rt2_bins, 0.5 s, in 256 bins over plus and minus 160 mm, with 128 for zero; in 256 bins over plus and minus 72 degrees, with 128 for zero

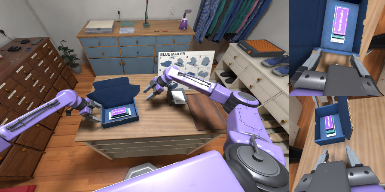R 540 -154 986, 1 69 -72, 100 -2 0, 58. L 515 169 939, -1 -39 -92, -100 4 -1, 94. Base. Head -16 52. Camera 118 -22 1537, 60 -17 -79, -27 -96 0

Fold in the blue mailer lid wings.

0 194 134 127 128 128 128 99 128 128 128 128 128 128 0 128 128 128 128 128
